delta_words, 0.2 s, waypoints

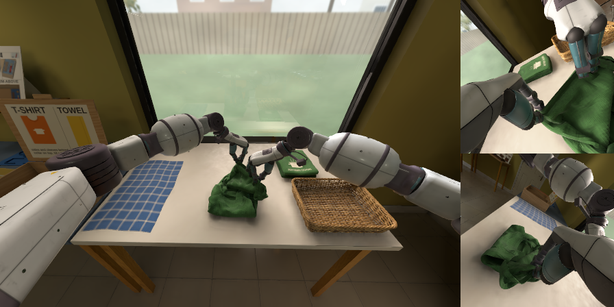R 115 481 494, -11 99 2, -98 -11 19, 0, tips 17 45 153, 31 59 154, 6 65 155. L 48 495 650, 5 100 1, -97 5 -26, 0, tips 22 -46 153, 38 -60 154, 6 -60 154. Base. Head 0 35. Camera 582, 0 57 82, 100 0 0

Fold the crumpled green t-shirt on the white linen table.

R up 13 away 2t507527490i497484493m501490495 L left 11 up 12 near 3 cw 1t503475490i491515493m500507496 B500500500
